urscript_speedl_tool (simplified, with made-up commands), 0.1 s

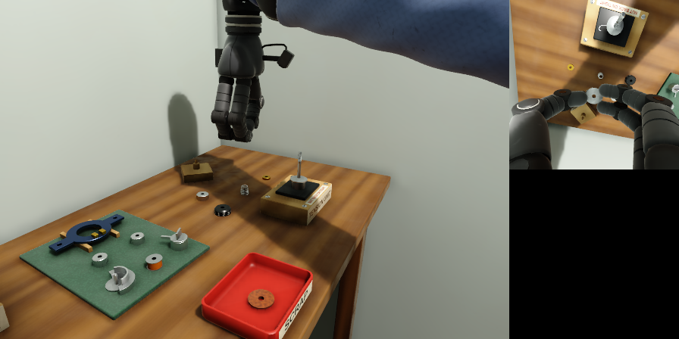R -21 181 626, -1 100 2, -33 1 -94, 15, tips 0 -22 159, 15 16 160, -15 16 160. Base. Camera 289, 0 37 93, 100 -1 0

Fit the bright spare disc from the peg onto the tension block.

speedl(in_tool([0.217, 0.057, -0.055, -0.03, 0.02, -0.11]), a=5)
rq_move(254)
set_thumb([0.000, 0.000, 0.000])
set_index([0.000, 0.000, 0.000])
set_middle([0.000, 0.000, 0.000])
set_base([0.000, 0.000, 0.00])
